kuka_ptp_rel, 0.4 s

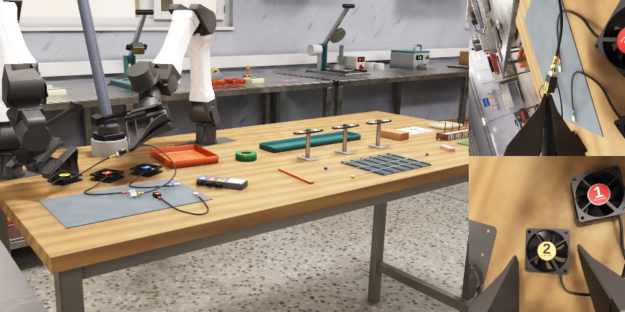R joints -5 -6 140 64 70 57, 187 -218 35, -25 37 -89, 90 43 -7, 75. L joints 64 6 135 -19 118 89, 293 -94 84, 74 -48 -47, -22 49 -84, 3. Camera 1400 -715 369, -74 63 -24, 64 76 1

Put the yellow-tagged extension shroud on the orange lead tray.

R: PTP_REL {A1 0.00, A2 1.74, A3 3.30, A4 -5.12, A5 0.00, A6 -0.27}
L: GRIP(0.0)
